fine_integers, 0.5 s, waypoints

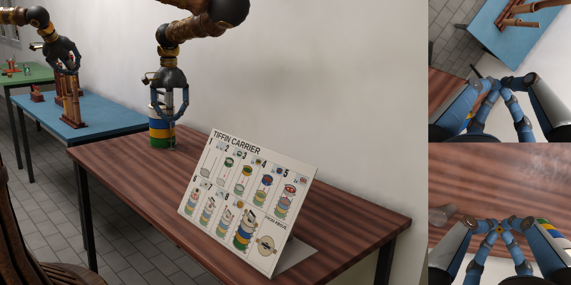R 560 -177 190, -1 0 -100, 75 67 0, 15, tips 0 -17 178, 16 0 178, 0 17 178, -18 0 178. L 556 394 293, 54 18 -82, 17 93 32, 10, tips 0 16 177, 8 0 176, -2 -14 176, -10 1 176. Base. Camera -442 -1136 581, 75 57 -34, 60 -80 0
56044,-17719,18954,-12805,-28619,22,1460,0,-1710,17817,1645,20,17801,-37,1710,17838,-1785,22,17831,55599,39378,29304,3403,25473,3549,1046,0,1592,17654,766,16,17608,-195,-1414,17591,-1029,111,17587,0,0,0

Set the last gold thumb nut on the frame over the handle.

64131,-10011,23339,-13080,-28591,-87,22,0,-10,16771,-785,21,16268,-34,-830,16194,819,16,16179,55586,39410,29282,3404,25469,3529,0,0,-210,16504,-1823,15,15609,-191,1240,15709,1558,-40,15726,-1,9,2
